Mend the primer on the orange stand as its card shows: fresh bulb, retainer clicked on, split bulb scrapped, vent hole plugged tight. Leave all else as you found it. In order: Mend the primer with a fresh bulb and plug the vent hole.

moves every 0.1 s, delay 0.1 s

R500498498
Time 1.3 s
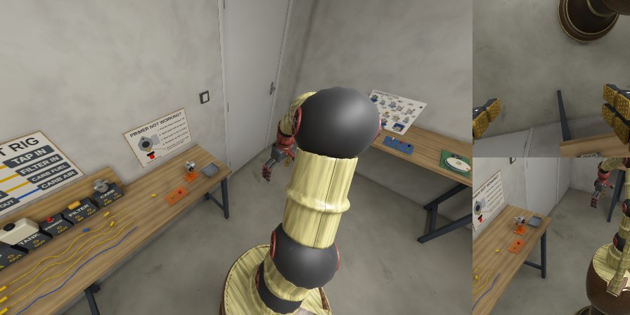C545 R556667386500600499420500440132e541538301

B501496502
B503486507
B507472514
B511458520
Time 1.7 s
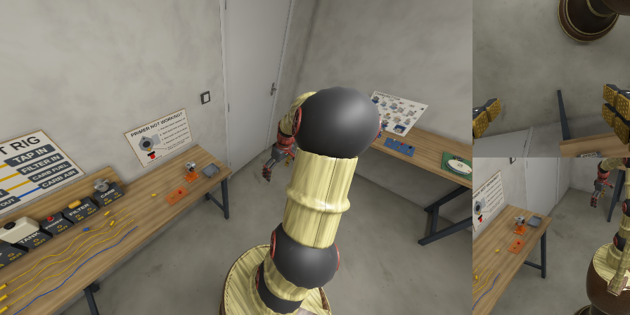C545 R556666387500600500420500440132e543537304

R504501504 B514447526
B515440529
B516438530
B516439530
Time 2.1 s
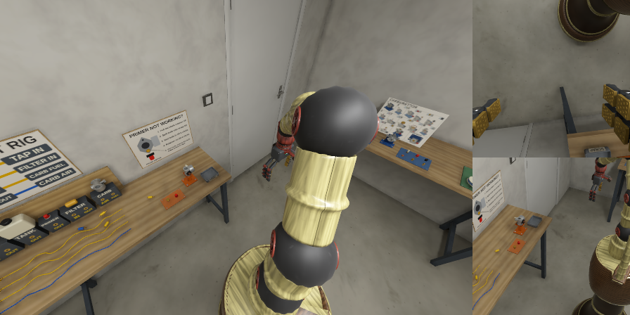C545 R555667386500600499420499440132e541538301

B515445527
B512454523
B508466517
B504480510
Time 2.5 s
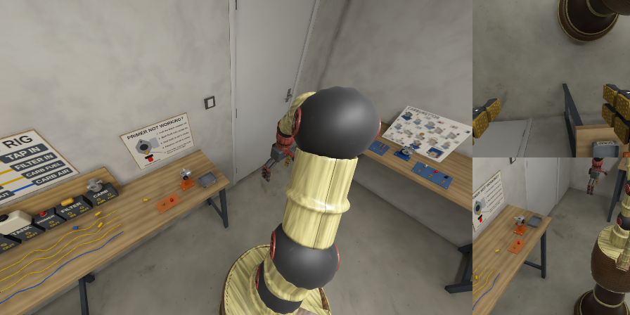C546 R555667385500600499420499440132e540538299

hold
hold
hold
hold
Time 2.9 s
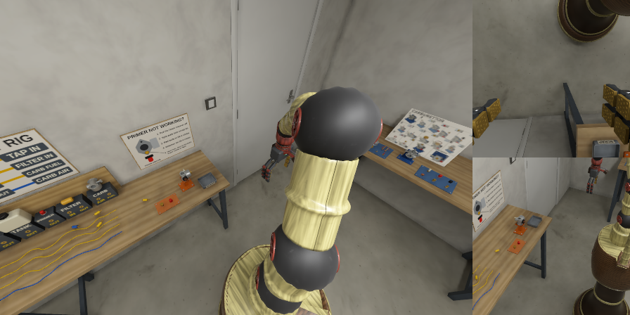C545 R555666386500600500420500440132e541537301

hold
hold
hold
hold
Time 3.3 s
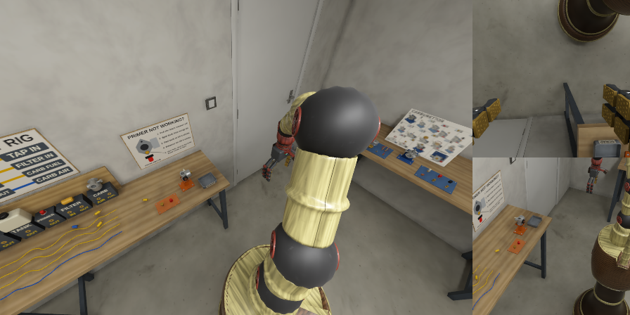C545 R556667386500600499420499440132e541538301

hold
hold
R495501500502500500460
R489503500505500499460
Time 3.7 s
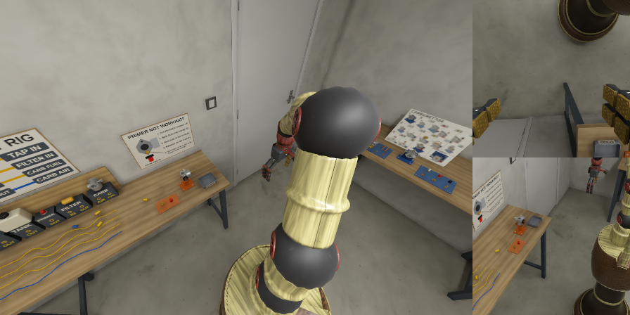C545 R555667386500600500420500440132e541538301

R477507501509499499460
R467510502513498499500
R457515503517498500460
R452517505520498501460
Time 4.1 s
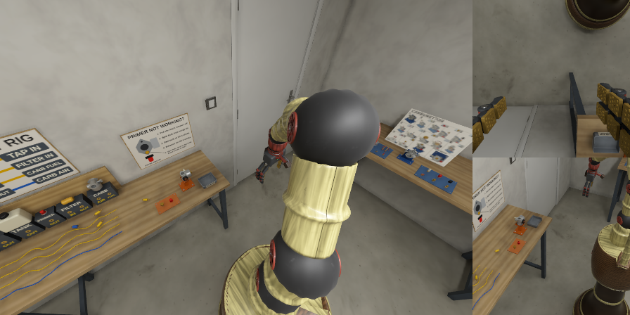C545 R543672388501599516421511440112e537537296

R449518505521498503460
R450517505520497505460
R459514504516497505460
R469510503512498505460
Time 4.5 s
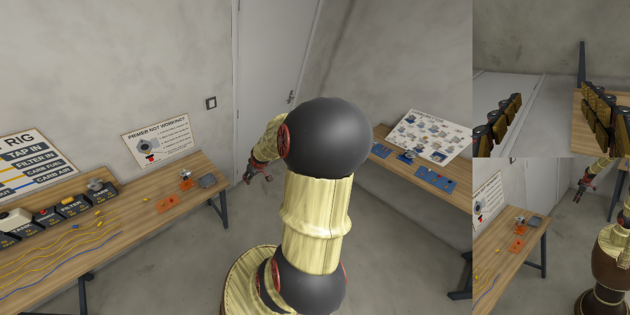C545 R525680390497591541422523442075e534538293

R474508502510498505467
R475508502510498504500
R479505501508499504500
R482503500506499504500
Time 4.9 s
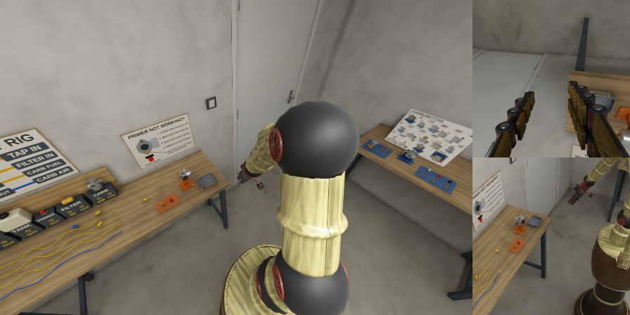C545 R515683391492585552422527444042e532540294

R485502500505499503500
R487503500505498503500
R488504500505499503500
R487504500504499503500
